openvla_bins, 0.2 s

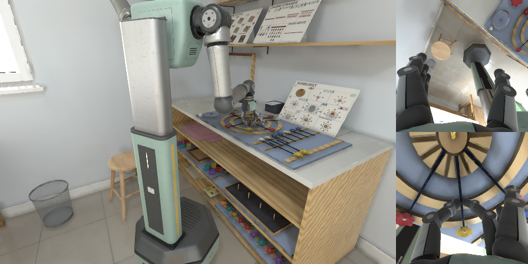R 330 -56 1317, 12 93 34, 95 -1 -31, 0, tips 0 -11 145, 23 87 142, 0 7 147, -23 79 145. L -224 -600 1442, 1 92 38, 85 19 -50, 126, tips 0 76 145, 23 -74 147, 0 -74 147, -23 -74 147. Base. Camera 1308, -2 -92 -38

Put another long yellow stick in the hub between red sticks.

128 134 130 128 128 128 0 128 128 128 128 128 128 128 128 128 128 128 128 128 128 128 128 128 128 255 128 128 128 128 128 128 128 128 128 128 128 128 128 128 128
